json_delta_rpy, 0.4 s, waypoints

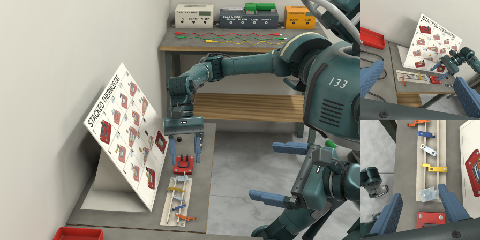R 474 -90 73, 7 49 -87, 99 -15 -1, 57. L 414 292 269, 60 -77 -23, -67 -64 37, 110. Base. Camera 757 943 754, -22 -86 -46, -96 26 -2

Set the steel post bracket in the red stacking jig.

{"right": {"position": {"x": 8.2, "y": -0.2, "z": -12.0}, "rotation": {"roll": 0.2, "pitch": -0.1, "yaw": 13.1}}, "left": {"position": {"x": -0.5, "y": -0.1, "z": -0.5}, "rotation": {"roll": -0.4, "pitch": -0.3, "yaw": 0.1}}, "base": {"forward": -0.3, "left": 0.1, "turn_left": 0.0}}
